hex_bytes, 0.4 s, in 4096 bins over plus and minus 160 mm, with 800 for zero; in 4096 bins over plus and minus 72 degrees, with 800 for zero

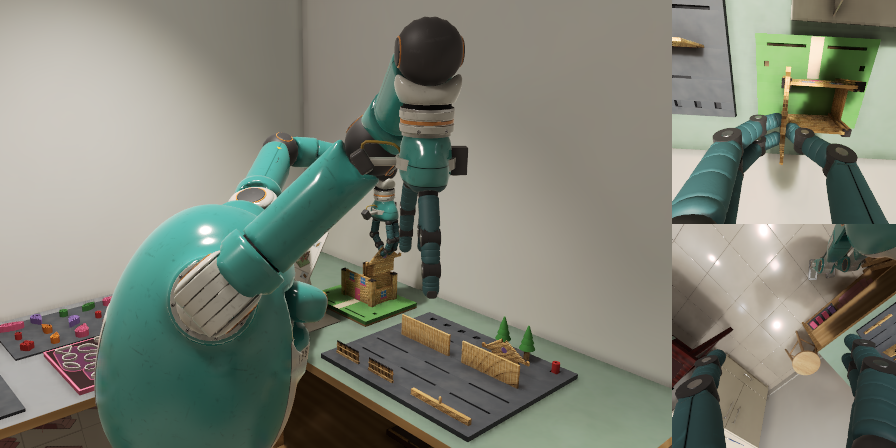R 100 264 748, 0 100 0, -1 0 100, 126, tips 0 -75 146, 12 74 147, -12 74 147. L 135 614 1826, 1 100 -1, -64 2 77, 0, tips 0 8 145, 12 -9 147, -12 -9 146. Base. Camera 789, 0 28 96, 100 0 0

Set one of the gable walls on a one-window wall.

80080080080080080000080080080080080080080080080080381585E83C8077E4FFF800800800800800800800800800800800800
